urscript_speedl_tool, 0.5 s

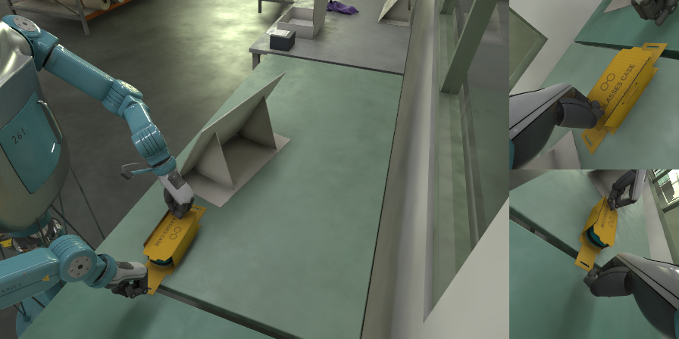R -269 762 411, 1 96 -29, 65 22 73, 0, tips 35 67 102, 21 42 64, 5 39 66. L -204 750 676, -12 98 13, -82 -17 54, 0, tips 34 -66 102, 21 -42 64, 5 -40 64. Base. Camera 799, 0 66 75, 100 -1 0

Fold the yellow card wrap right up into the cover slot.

speedl(in_tool([0.013, 0.024, 0.056, 0.01, 0.01, 0.01]), a=5) # right
rq_move(255) # right
set_thumb([-0.002, 0.000, -0.001]) # right
set_index([0.000, 0.000, 0.000]) # right
set_middle([0.000, 0.002, -0.001]) # right
speedl(in_tool([0.000, 0.000, 0.000, 0.00, 0.00, 0.00]), a=5) # left
rq_move(255) # left
set_thumb([0.000, 0.000, 0.000]) # left
set_index([0.000, 0.000, 0.000]) # left
set_middle([0.000, 0.000, 0.000]) # left
set_base([0.000, 0.000, 0.000])
